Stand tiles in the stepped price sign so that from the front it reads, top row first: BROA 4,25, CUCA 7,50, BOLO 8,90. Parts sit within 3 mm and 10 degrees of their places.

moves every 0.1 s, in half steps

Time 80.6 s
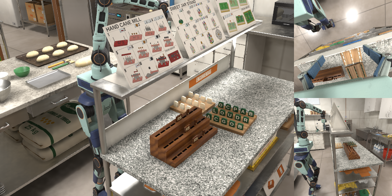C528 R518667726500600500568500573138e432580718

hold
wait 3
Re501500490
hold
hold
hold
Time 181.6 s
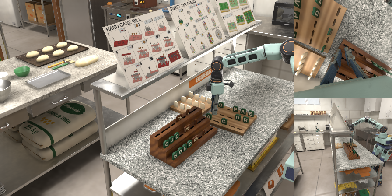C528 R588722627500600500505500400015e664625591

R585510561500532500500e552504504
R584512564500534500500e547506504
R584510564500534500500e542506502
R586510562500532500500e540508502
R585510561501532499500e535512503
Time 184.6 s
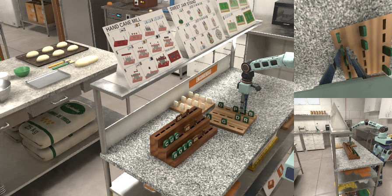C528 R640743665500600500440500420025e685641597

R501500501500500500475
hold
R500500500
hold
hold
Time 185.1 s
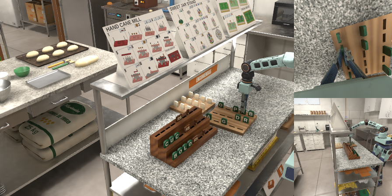C528 R640743665500600500440500420008e685641597

hold
hold
R500486500
R500468500
R499446499e505476490
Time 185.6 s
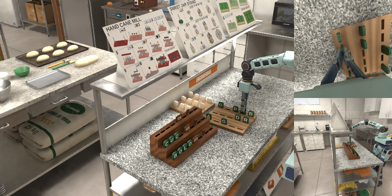C528 R640741665500600500440500420008e685639596

R494432497500498500500e505470488
R470438479500488500500e494464487
R439458456499474499500e484468488
R418476442499466499500
R414484440500466500500
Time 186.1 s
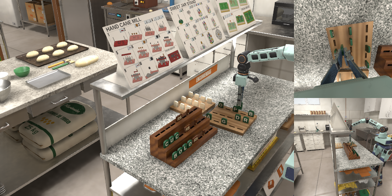C528 R629726657500600500454500411008e683630593

R411486437500466500500
R413486439500464500500e468488497
R414488440499464501500e467494500
R415488439499466501500e463494501
R414486437500466500500e459496499
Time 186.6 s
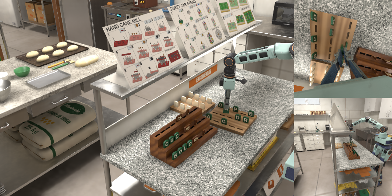C528 R605723640500600500486500401008e673626592

R413486439500464500500
R413486439499464501500
R413486439499466501500
R414488438500466500500e445506499
R413488439500464500500
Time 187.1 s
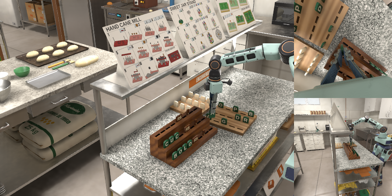C528 R581719623500600500519500402008e659626591

R414488440499464501500
R415486439499466501500
R415486439501466501500e435510488
R413486439501464501500e433518488
R413488439501464501500e429520484
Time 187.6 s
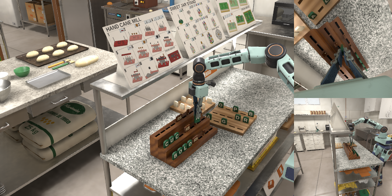C528 R559716608500600500548500412008e641629588

R415490442500466500500
R419492443500468500500
R428500450501470501500
R451518463500478503500
R477536483
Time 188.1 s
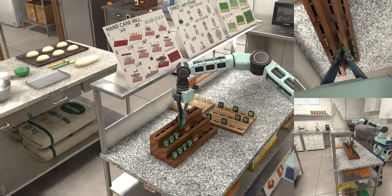C528 R537715592501600500573500432008e623634581

R493540495500498503500
R500532500e498518510
R501520501
R500514500500500500500
R500510500
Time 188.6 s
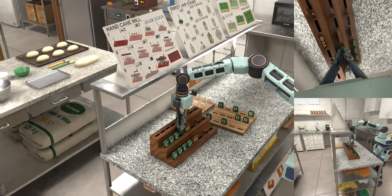C528 R536723592500600500574500433008e623638583

R500506500
hold
hold
R500500500
R500502500
hold
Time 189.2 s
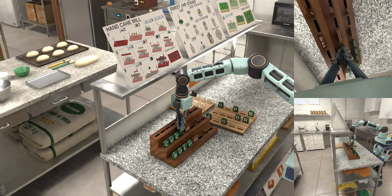C528 R536724592500600500574500433008e622638583

hold
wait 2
R501504499
R501508499
R500510500
R500510500
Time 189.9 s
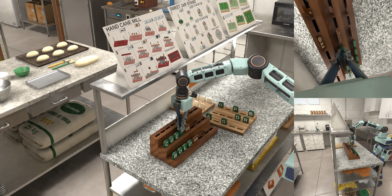C528 R536726592500600500574500433008e622639583

R499512499
R500512500
R500512500
R500512500
R500510500
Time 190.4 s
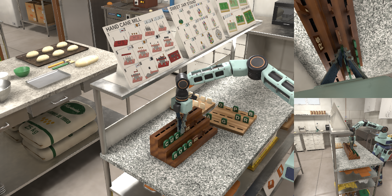C528 R536729591500600500574500433008e622640583

hold
hold
R500502500499500499510
R500502500499500499507
hold
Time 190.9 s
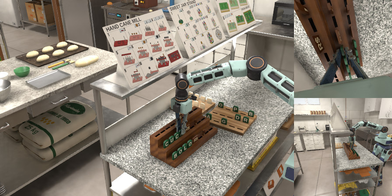C528 R536730591500600500574500433016e621641583

hold
R500494500
R500480500
R501462501
R506440503501502501500
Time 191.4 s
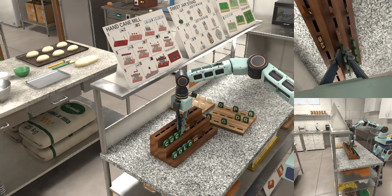C528 R537724592500600500574500433015e622639583

R517434509499506501500e527470503
R548456524496518504500e558472523
R574488543493528507500e589474536
R589504551491532508500e603478536
R591508550491532511500e606482531
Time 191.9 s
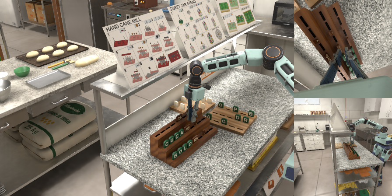C528 R553717601493600496558500418015e640631588

R587510548492532510500e604484522
R587508548492532510500e598488516
R588510550492532510500e597488509
R589510551495534510500e599488502
R587510548497532511500e595492498
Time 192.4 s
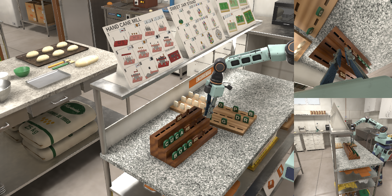C528 R578719614481598495530501405015e668627592

R588510550497532511500e595494492
R588508550497532511500e588496488
R587508548497532511500e584496483
R588510550499532511500e580498479
R587510551499532511500e578500476
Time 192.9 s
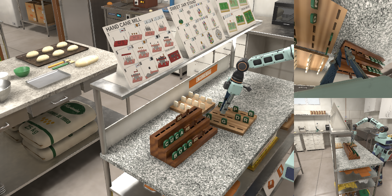C528 R602722628469595501499500400015e693625588

R589510551499532511500e575502473
R588508550501532510500e571502471
R588510550502532511500
R587510548502532511500
R589510551504534510500
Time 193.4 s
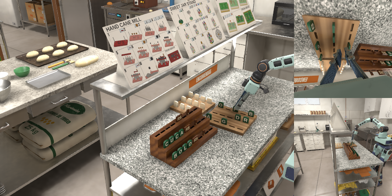C528 R626725642461591513469500405015e712626580

R589508551504532510500e554508467
R588508550504532510500e550512469
R584512548507532510500e541508471
R576516545507528507500e534508478
R561524534505522506500
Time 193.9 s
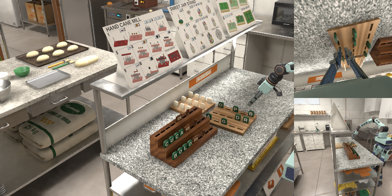C528 R648728655458586528443500418015e725629572

R534534520503512503500
R512536508501506501500
R501528501
R500516500
R500506500
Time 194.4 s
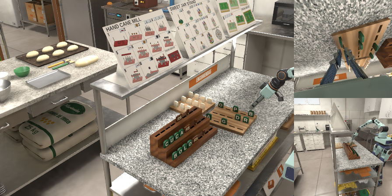C528 R651735656458586531440500420015e726632573

hold
hold
R500508500500500500510
R500518500
R500530500
R500534500
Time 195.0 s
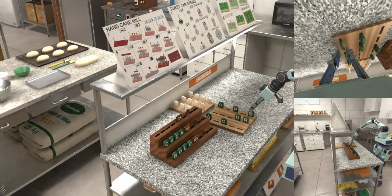C528 R651739656459586531440500420025e726634575

R500528500
R500518500
R500510500
R500506500
hold
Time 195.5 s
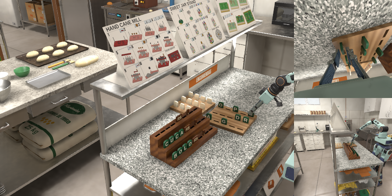C528 R651744656458586531440500420025e725636576

hold
hold
R500500500500500500475
hold
hold
hold
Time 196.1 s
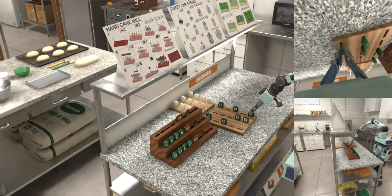C528 R651744656459586531440500420008e725636576

hold
hold
R500492500
R500476500
R499454499
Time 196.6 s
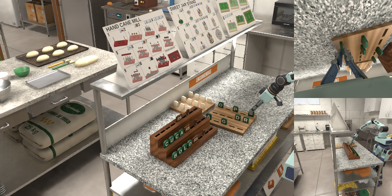C528 R651741656459586531440500420008e725635575

R497432497500498500500e507472478
R478432488500492500500e502474482
R442454469500482500500e489480497
R416474457501476499500e480488510
R408482451501474499500e475494517
